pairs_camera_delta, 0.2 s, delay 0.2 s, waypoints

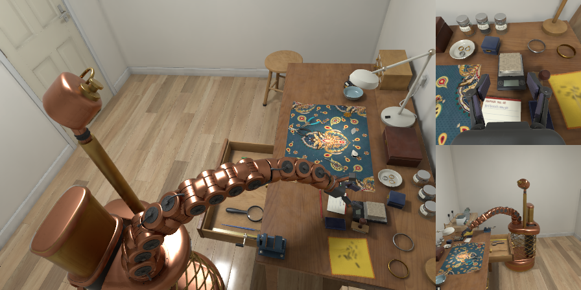R 553 210 1107, 87 45 21, -24 75 -62, 73. Camera 1256, -15 -66 -74

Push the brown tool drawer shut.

position x=-98 y=-18 z=+35 rotation rx=+1.3 ry=-3.7 rz=+3.1 grip=-8
